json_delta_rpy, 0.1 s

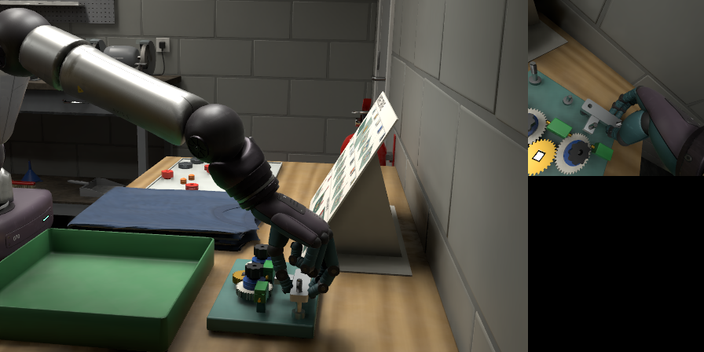R 697 -286 65, 1 1 -100, 100 0 1, 19, tips 16 29 124, 24 63 125, 7 63 126, -10 43 56, -22 42 51. Base. Camera 733 -1094 412, -11 97 -24, 99 11 2

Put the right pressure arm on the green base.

{"arm": {"position": {"x": -0.3, "y": -0.2, "z": -1.1}, "grip": 0.04}}
